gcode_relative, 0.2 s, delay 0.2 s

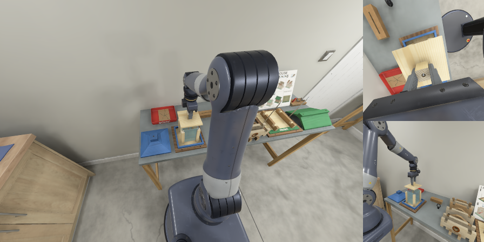R 477 -9 239, 0 0 -100, -100 2 0, 30. Base. Head -12 50. Camera 16 138 756, 63 -13 -77, -21 -98 0

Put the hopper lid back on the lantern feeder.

G91 G1 X0.0 Y-0.3 Z-11.2 A0.0 B0.0 C0.0 S0.0
